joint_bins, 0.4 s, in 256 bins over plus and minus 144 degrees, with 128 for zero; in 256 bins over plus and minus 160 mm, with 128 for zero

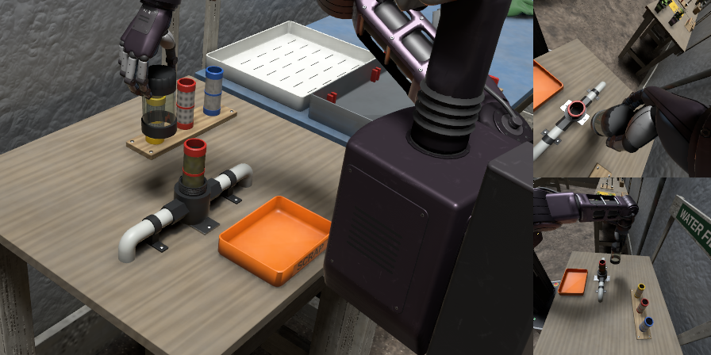R joints 117 7 -120 54 143 -79 -64, 552 1 245, 6 -33 -94, -19 92 -34, 50, tips 12 11 104, 18 74 105, 3 73 105, -11 66 102, -24 68 92. Torso joints 604. Camera -293 624 765, 57 -61 -55, -67 -73 11

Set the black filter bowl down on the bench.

122 129 129 130 118 138 151 111 128 128 128 128 128 128 128 128 128 128 128 128 128 128 128 128
